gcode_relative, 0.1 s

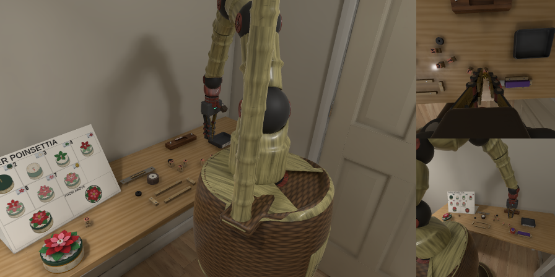R 467 -404 932, 0 -1 -100, -17 -99 1, 13. Camera -257 674 1612, 50 -73 -47, -81 -58 4

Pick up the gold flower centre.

G91 G1 X-0.7 Y24.8 Z1.8 A0.0 B0.1 C1.8 S0.5
